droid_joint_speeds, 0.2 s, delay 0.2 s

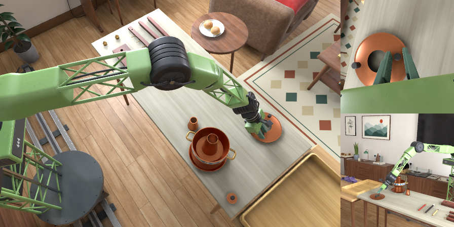R joints 2 80 62 -75 23 -74, 1181 -126 32, 47 -40 -79, -65 -76 0, 27. Torso joints 866. Camera 676 -482 1109, 7 47 -88, 98 -21 -3

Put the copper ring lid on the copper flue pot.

[0.00, 0.01, -0.01, 0.01, 0.00, -0.01, 1.00, 0.000]
